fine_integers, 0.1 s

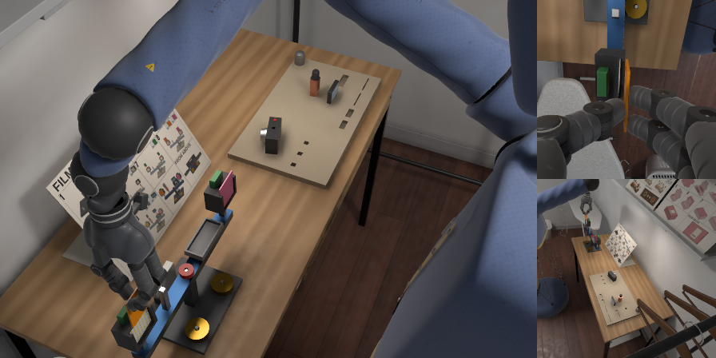R 523 331 320, -9 8 -99, -96 -29 6, 0, tips 0 -11 177, 15 9 178, -15 10 178. Base. Camera 21 590 1156, 43 -52 -73, -77 -64 0
52320,33135,31978,-25063,18699,1819,0,0,-1102,17654,1517,946,17809,-1517,1001,17780,0,0,0

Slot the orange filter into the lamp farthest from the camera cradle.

52112,33596,31637,-25108,18823,752,0,0,-227,17208,1517,241,17482,-1517,305,17505,-6,7,-1
